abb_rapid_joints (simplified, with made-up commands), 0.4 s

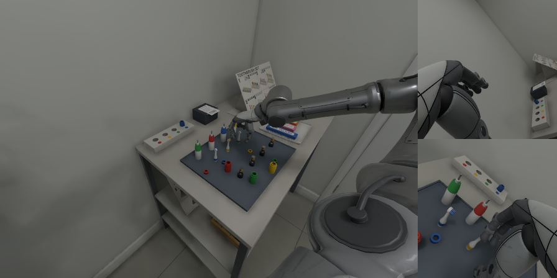R joints 60 105 -78 124 77 -29 23, 550 -472 114, 4 -1 -100, 93 35 3, 39, tips 14 23 134, 26 78 135, 6 79 135, -11 43 71. L joints 42 31 23 133 80 -93 4, 561 224 370, 42 -51 -75, -44 61 -66, 104, tips 9 10 133, 25 -112 135, 6 -113 135, -11 -113 131. Torso joints 676. Base. Head -32 37. Camera 128 -48 549, 67 -42 -61, -53 -85 0
T_ROB_R: MoveAbsJ [60.4,105.3,-78.5,123.6,76.8,-28.7,22.9], v10, fine, tool0;
T_ROB_R: g_MoveTo 39.1;
T_ROB_R: Set_thumb [14.0,23.1,134.2];
T_ROB_R: Set_index [26.0,78.1,135.3];
T_ROB_R: Set_middle [6.4,78.7,135.2];
T_ROB_R: Set_ring [-10.8,43.4,71.0];
T_ROB_L: MoveAbsJ [42.4,31.2,23.5,132.7,79.6,-93.2,3.9], v10, fine, tool0;
T_ROB_L: g_MoveTo 103.7;
T_ROB_L: Set_thumb [8.8,10.0,133.1];
T_ROB_L: Set_index [24.9,-112.4,134.9];
T_ROB_L: Set_middle [6.5,-112.6,135.3];
T_ROB_L: Set_ring [-11.4,-113.2,131.3];
Set_torso [676.4];
Set_base [0.0,0.0,0.0];
Set_head [-32.1,37.1];

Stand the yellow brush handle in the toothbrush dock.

T_ROB_R: MoveAbsJ [61.0,118.0,-82.8,127.3,109.0,-25.6,-17.2], v300, fine, tool0;
T_ROB_R: g_MoveTo 39.2;
T_ROB_R: Set_thumb [13.4,22.5,134.1];
T_ROB_R: Set_index [26.0,77.9,135.3];
T_ROB_R: Set_middle [6.4,79.0,135.2];
T_ROB_R: Set_ring [-10.8,43.3,71.1];
T_ROB_L: MoveAbsJ [42.3,31.2,23.4,132.7,79.5,-93.2,3.9], v10, fine, tool0;
T_ROB_L: Set_thumb [8.8,9.9,133.1];
T_ROB_L: Set_index [24.9,-112.5,134.8];
Set_head [-32.0,37.1];
